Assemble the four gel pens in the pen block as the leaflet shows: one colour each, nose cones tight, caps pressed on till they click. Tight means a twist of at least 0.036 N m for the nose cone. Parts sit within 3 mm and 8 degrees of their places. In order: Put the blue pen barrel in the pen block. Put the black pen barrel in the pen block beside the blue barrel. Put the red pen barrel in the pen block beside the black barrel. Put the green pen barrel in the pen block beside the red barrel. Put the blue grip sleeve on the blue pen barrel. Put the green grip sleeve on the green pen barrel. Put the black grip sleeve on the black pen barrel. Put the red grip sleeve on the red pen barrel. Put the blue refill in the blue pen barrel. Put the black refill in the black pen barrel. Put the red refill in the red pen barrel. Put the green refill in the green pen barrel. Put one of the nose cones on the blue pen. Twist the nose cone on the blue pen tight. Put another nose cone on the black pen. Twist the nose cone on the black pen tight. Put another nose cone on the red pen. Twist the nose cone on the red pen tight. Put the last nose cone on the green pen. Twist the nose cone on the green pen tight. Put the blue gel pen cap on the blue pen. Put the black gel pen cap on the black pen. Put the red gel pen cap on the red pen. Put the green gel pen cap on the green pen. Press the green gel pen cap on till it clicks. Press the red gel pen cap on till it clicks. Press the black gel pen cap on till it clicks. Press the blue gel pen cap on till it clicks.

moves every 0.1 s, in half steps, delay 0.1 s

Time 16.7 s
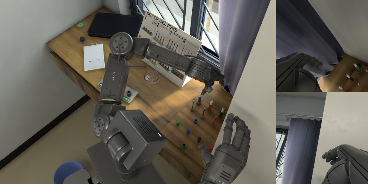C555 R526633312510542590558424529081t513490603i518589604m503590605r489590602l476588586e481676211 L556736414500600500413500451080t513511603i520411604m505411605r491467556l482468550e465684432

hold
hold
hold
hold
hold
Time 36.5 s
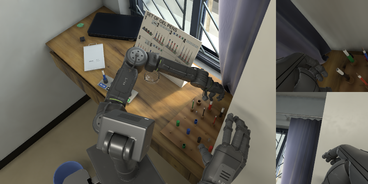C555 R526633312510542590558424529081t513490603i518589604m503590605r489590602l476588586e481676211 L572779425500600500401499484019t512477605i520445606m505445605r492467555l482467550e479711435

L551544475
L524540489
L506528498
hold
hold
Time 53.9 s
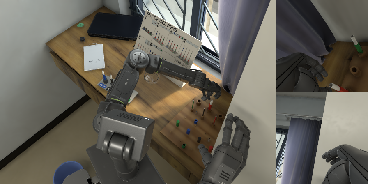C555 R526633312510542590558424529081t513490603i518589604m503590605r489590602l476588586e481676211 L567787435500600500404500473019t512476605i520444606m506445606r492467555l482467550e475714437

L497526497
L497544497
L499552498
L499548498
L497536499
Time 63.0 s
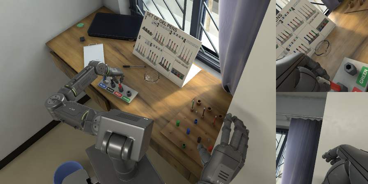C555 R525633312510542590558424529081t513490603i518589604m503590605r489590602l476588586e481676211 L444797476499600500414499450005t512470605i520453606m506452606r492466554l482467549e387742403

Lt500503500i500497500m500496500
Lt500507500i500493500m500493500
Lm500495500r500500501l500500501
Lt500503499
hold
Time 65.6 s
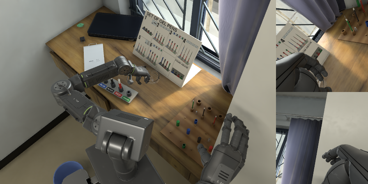C555 R525633312510542590558424529081t513490603i518589604m503590605r489590602l476588586e481676211 L482781459498600500409498460019t512476604i520444605m506445606r492466555l482467550e395733417

L631496439499514498500e593432579
L632498437499514498500
L634498436499514498500
L632496437499514498500
L633496439499514498500
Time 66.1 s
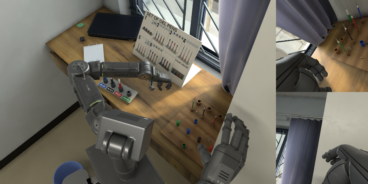C555 R525633312510542590558424529081t513490603i518589604m503590605r489590602l476588586e481676211 L509780447498600500405498469019t512476604i520444605m506445606r492466555l482467550e415720433

L631494439501512497500
L631494439501512497500e643462524
L631494439501512497500e645468513
L631494439499514498500e646474502
L631494439499514498500e641480491
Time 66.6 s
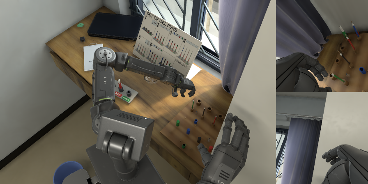C555 R526633312510542590558424529081t513490603i518589604m503590605r489590602l476588586e481676211 L539779433499600500402499479019t512476604i520444605m506445606r492466555l482467550e450711441

L631494439499514498500e640488481
L631496439501514497500e632490471
L630494442501514497500e629494462
L630494442501512497500
L630496442501512497500
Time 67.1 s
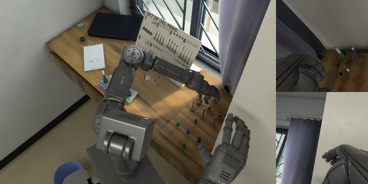C555 R526633312510542590558424529081t513490603i518589604m503590605r489590602l476588586e481676211 L567779421499600500401499489019t512476604i520444605m506445606r492466555l482467550e478709435

L624504444499510498500
L606522451
L582536464501504497500
L551544477501502497500
L524540491
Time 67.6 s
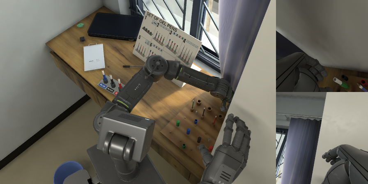C555 R526633312510542590558424529081t513490603i518589604m503590605r489590602l476588586e481676211 L590783410499600500400499495019t512476604i520444605m506445606r492466555l482467550e498716424

L506526500e513512489
hold
hold
hold
hold
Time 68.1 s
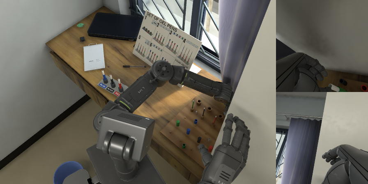C555 R526633312510542590558424529081t513490603i518589604m503590605r489590602l476588586e481676211 L592787410499600500400499495019t512476604i520444605m506445606r492466555l482467550e500717422

hold
hold
L496498501
L494498502
hold
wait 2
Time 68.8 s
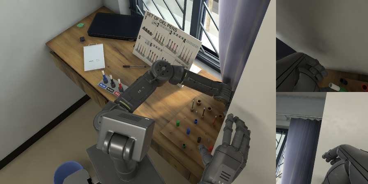C555 R526633312510542590558424529081t513490603i518589604m503590605r489590602l476588586e481676211 L591787410500600500400500495019t512476604i520444605m506445606r492466555l482467550e499717422

L496512499
L496528499
L496544499499500498500
L497552499
L497546499
L497536499
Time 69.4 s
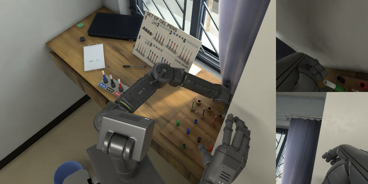C555 R526633312510542590558424529081t513490603i518589604m503590605r489590602l476588586e481676211 L591793410500600500400500495019t512476604i520444605m506445606r492466555l482467550e500720422

hold
L497508499
hold
Lt500498500i500502500m500504499
Lt500495500i500504500m500506499
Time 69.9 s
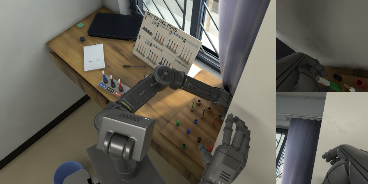C555 R526633312510542590558424529081t513490603i518589604m503590605r489590602l476588586e481676211 L591798410500600500400500495019t512476604i520444605m506445606r492466555l482467550e500724421

Lm500505500
Lt500496500i500504500m500504500
Lt500496500i500504500m500505500
Lt500496500i500504500m500505500
Lt500496500i500504500m499505500
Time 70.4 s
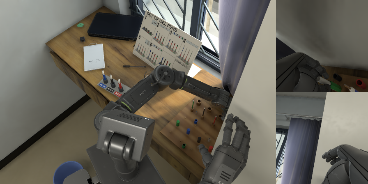C555 R526633312510542590558424529081t513490603i518589604m503590605r489590602l476588586e481676211 L591798410500600500400500495005t512470605i520451605m506453605r492466555l482467550e500724421

Lt500501500i500504500m499501500
Lt500499500i499500500
Lt500498499r500500499l500500499
Lt501496499i499500500m500501500
hold
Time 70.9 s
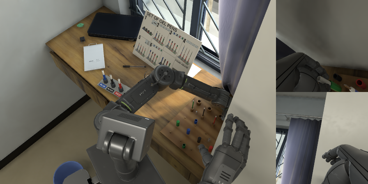C555 R526633312510542590558424529081t513490603i518589604m503590605r489590602l476588586e481676211 L591798410500600500400500495004t512469604i520451606m505454605r492466555l482467549e500723421

Li500502499
Li500502499
hold
L497490499t500498500
L497474499
L497452499
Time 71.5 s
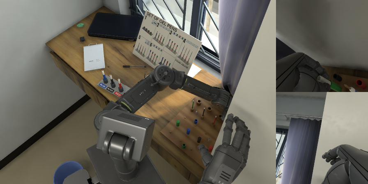C555 R526633312510542590558424529081t513490603i518589604m503590605r489590602l476588586e481676211 L591797410500600500400500495003t512469605i520451605m505455605r492466554l482467549e500723422

L497432499e493458509
L498410501
L498388501
L494376502500498500500
L486374503e477436513
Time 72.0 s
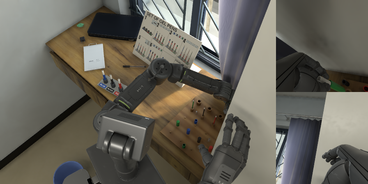C555 R526633312510542590558424529081t513490603i518589604m503590605r489590602l476588586e481676211 L591778410501600500400501495003t512469605i520451605m505455605r492466554l482467549e497712424

L472388510500496500500e464438517
L453408517
L433434527
L413458536501498502500
L395480545501496502500
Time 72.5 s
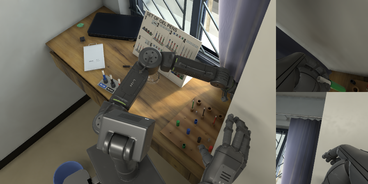C555 R526633312510542590558424529081t513490603i518589604m503590605r489590602l476588586e481676211 L581760414501600500400501493003t512469605i520451605m505455605r492466554l482467549e486702430

L380498550e387494547
L372510553498496501500e378504545
L369514554498496501500
L369514554
L369516554499496503500
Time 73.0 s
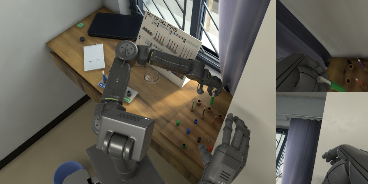C555 R526633312510542590558424529081t513490603i518589604m503590605r489590602l476588586e481676211 L556761425501600500401501490003t512469605i520451605m505455605r492466554l482467549e460703439

L369516554501496502500
L369516554501494502500
L366516553
L366514553499496503500
L368514552499496503500
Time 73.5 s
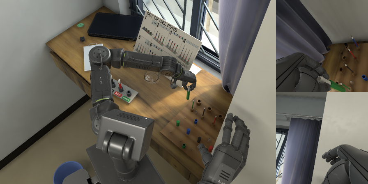C555 R526633312510542590558424529081t513490603i518589604m503590605r489590602l476588586e481676211 L532763436501600500401501487003t512469605i520451605m505455605r492466554l482467549e437710440

L369514554501496502500
L369516554501496502500
L369516554501496502500e391562440
L369516554501496502500e397562433
L369516554500496500500e410564429
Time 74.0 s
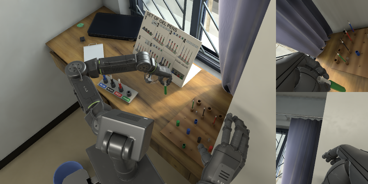C555 R525633312510542590558424529081t513490603i518589604m503590605r489590602l476588586e481676211 L505766447501600500401501484003t512469605i520451605m505455605r492466554l482467549e411721431

L369516554498496501500
L369514554499496503500
L369516554501494502500
L371518554e452534439
L376526552501496502500e460532444
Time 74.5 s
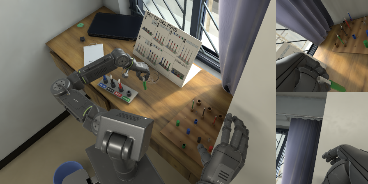C555 R525633312510542590558424529081t513490603i518589604m503590605r489590602l476588586e481675211 L478769458501600500402501481003t512469605i520451605m505455605r492466554l482467549e394732417

L386538548501496502500e473528456
L406554541e481522466
L432570529e489518476
L459570517e495514487
L481560507e500512494
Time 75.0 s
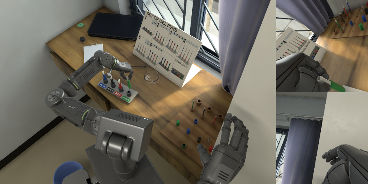C555 R525633312510542590558424529081t513490603i518589604m503590605r489590602l476588586e481676211 L457781468501600500402501479003t512469605i520451605m505455605r492466554l482467549e388739407

L494542502
hold
hold
hold
hold
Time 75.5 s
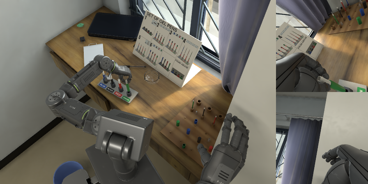C555 R525633312510542590558424529081t513490603i518589604m503590605r489590602l476588586e481676211 L456786468501600500402501479003t512469605i520451605m505455605r492466554l482467549e388740406

hold
hold
L503500497
L505500496
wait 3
L502500499499508503500
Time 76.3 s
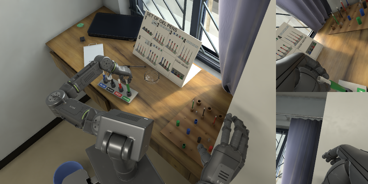C555 R525633312510542590558424529081t513490603i518589604m503590605r489590602l476588586e481676211 L456786468501600500402501479003t512469605i520451605m505455605r492466554l482467549e388740406

L500502500499516503500
L501502502499524503500
L501502502499526503500
L503502501499526503500
L503504501499524503500
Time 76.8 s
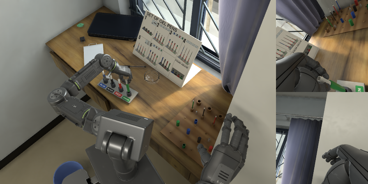C555 R525633312510542590558424529081t513490603i518589604m503590605r489590602l476588586e481676211 L456787468499600499400499493003t512469605i520451605m505455605r492466554l482467549e390739410

L502504499501518502500
L500506500
L501510497
L501514497
L501516497
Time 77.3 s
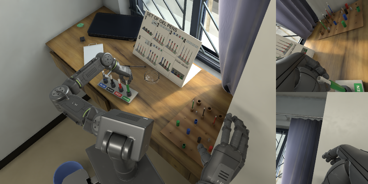C555 R525633312510542590558424529081t513490603i518589604m503590605r489590602l476588586e481676211 L456789468498600499400498501003t512469605i520451605m505455605r492466554l482467549e392738412

L501516497
hold
L502504499
hold
hold
L501512497
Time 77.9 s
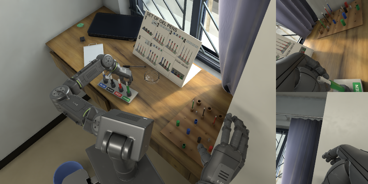C555 R525633312510542590558424529081t513490603i518589604m503590605r489590602l476588586e481676211 L456791468498600499400498501003t512469605i520451605m505455605r492466554l482467549e392739412

L501524497e504512501
L501530497
L502528499
L500518500
hold
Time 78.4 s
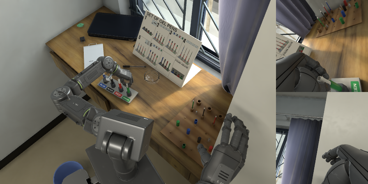C555 R525633312510542590558424529081t513490603i518589604m503590605r489590602l476588586e481676211 L456796468498600499400498501003t512469605i520451605m505455605r492466554l482467549e393740412

L501502497
hold
hold
hold
Lt500499500i500501500
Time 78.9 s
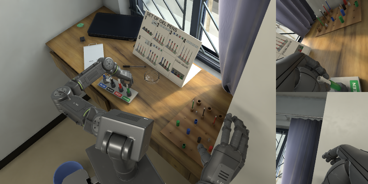C555 R525633312510542590558424529081t513490603i518589604m503590605r489590602l476588586e481676211 L456797468498600499400498501003t512469605i520451605m505455605r492466554l482467549e393741412

Lt500501500i500501500
Li500499500m500499500
Lt500502500i500498500m500498500
Lt500502500i500497500m500497500
Lt500503500i500497500m500496500
Lt500506500i500493500m500491500r500500501
Li500496500l500500501
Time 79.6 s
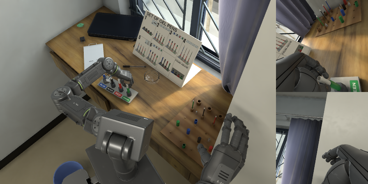C555 R525633312510542590558424529081t513490603i518589604m503590605r489590602l476588586e481676211 L456797468498600499400498501010t512472605i520448606m505451605r492466554l482467549e393741412

hold
hold
Ll501500500
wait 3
L502480499
L502462499t500501500i500499500m500498500
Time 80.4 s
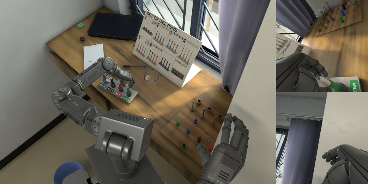C555 R525633312510542590558424529081t513490603i518589604m503590605r489590602l476588586e481676211 L456797468498600499400498501020t512477605i520444606m505445605r492466555l482467550e393741412

L503442497t500502500i500498500
L508432493
L531440480500498500500
L559456468500494500500e502492506
L587480451500488500500e505494509
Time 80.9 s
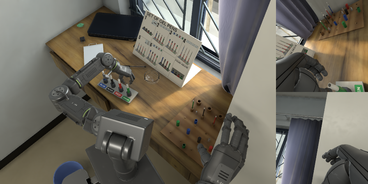C555 R525633312510542590558424529081t513490603i518589604m503590605r489590602l476588586e481676211 L457786467498600500400498501023t512479605i520443606m505443605r492466555l482467550e391738412

L605498443499482498500e512492517
L615510435499478498500e518484525
L618516433499476498500
L620520431499474498500e538456552
L620520431501474497500e556436567
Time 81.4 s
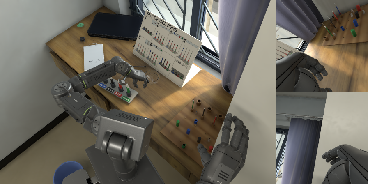C555 R525633312510542590558424529081t513490603i518589604m503590605r489590602l476588586e481676211 L480786455498600499401497487024t512479605i520442606m505443605r492466555l482467550e396733418

L620522431501476497500e574430575
L621522430501478497500e597438580
L621522430499478496500e615452575
L621522428499476496500e630464570
Re500500500 L621522428499476496500e641478559
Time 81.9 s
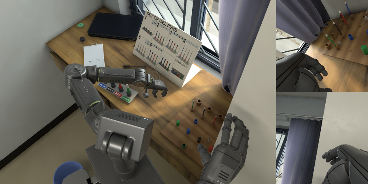C555 R525633312510542590558424529081t513490603i518589604m503590605r489590602l476588586e481676211 L505790441498600500405498470024t512479605i520442606m505443605r492466555l482467550e416721434

L619520429501476497500
L620520431501476497500
L620520431501474497500
L618526432501474497500
L611532436501476497500
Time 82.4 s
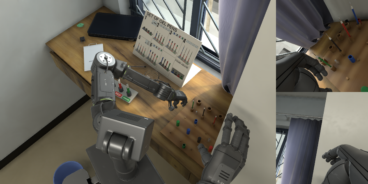C555 R526633312510542590558424529081t513490603i518589604m503590605r489590602l476588586e481676211 L527795429499600500411499455024t512479605i520442606m505443605r492466555l482467550e442720441

L591544446499482498500e632528484
L568554458499488498500e599532481
L540552475e562530484
L517544488e535522490
L503526497e515514495
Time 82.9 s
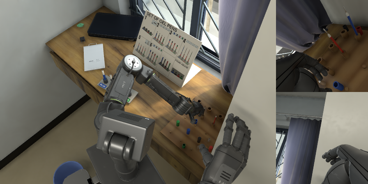C555 R526633312510542590558424529081t513490603i518589604m503590605r489590602l476588586e481676211 L546805418499600500417499444024t512479605i520442606m505443605r492466555l482467550e468726438

hold
hold
hold
hold
hold
hold
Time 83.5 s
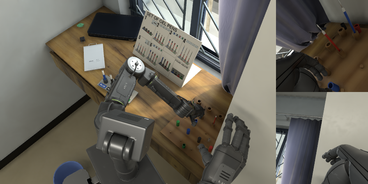C555 R526633312510542590558424529081t513490603i518589604m503590605r489590602l476588586e481676211 L547808418500600500417499444024t512479605i520442606m505443605r492466555l482467550e469727438

hold
L496498499
hold
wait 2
L497516499
L497532499502500499500
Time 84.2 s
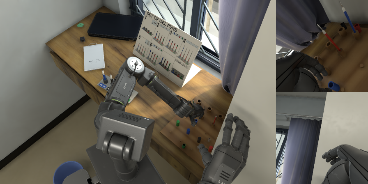C555 R526633312510542590558424529081t513490603i518589604m503590605r489590602l476588586e481676211 L546808418500600500417499444024t512479605i520442606m505443605r492466555l482467550e469727438

L497540499
L497536499
hold
L499510498
hold
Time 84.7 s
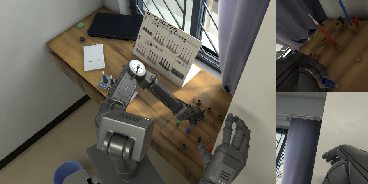C555 R526633312510542590558424529081t513490603i518589604m503590605r489590602l476588586e481676211 L546815418500600500417500444024t512479605i520442606m505443605r492466555l482467550e470731437

Lt501495500i500504500m500503500
Lt501492500i500506500m500505500
Li500506500m500505500
Lt500493500i500506500m500505500
Lt500494500i500506500m500505500
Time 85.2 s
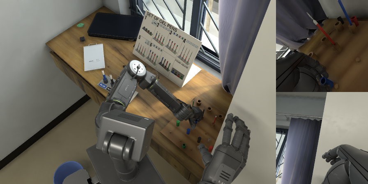C555 R526633312510542590558424529081t513490603i518589604m503590605r489590602l476588586e481676211 L546815418500600500417500444011t513472605i520449606m505448606r492466555l482467550e470732437

Lt500499499i499501499m500506499
Lt500496498i499502499m500501499
Li499502499r500500499l500500499
hold
hold
